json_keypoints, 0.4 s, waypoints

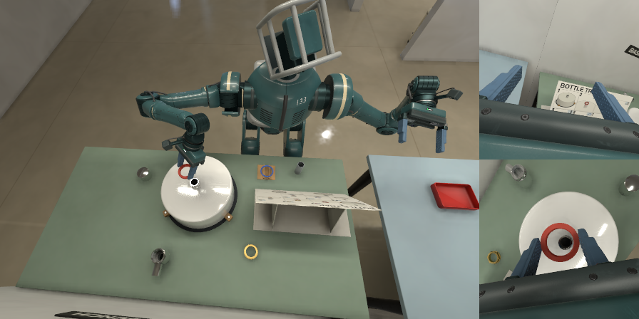R 385 -357 1026, 33 -34 -88, -72 -70 -1, 58. L 324 402 1159, 95 -19 -24, -16 -97 16, 110. Base. Camera 723 -114 1736, -48 -6 -87, -6 100 -3
{"right": {"points": [345.0, -316.4, 1131.9, 412.8, -329.8, 1026.5, 357.2, -383.9, 1026.0]}, "left": {"points": [209.2, 425.1, 1187.7, 313.4, 338.8, 1169.9, 333.7, 465.4, 1148.8]}, "base": [0.0, 0.0, 0.000]}

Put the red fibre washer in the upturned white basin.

{"right": {"points": [339.3, -310.6, 1031.9, 403.8, -327.6, 926.5, 354.5, -374.7, 926.0]}, "left": {"points": [209.3, 425.0, 1187.7, 313.5, 338.7, 1169.8, 333.7, 465.4, 1148.8]}, "base": [-0.1, 0.0, 0.000]}
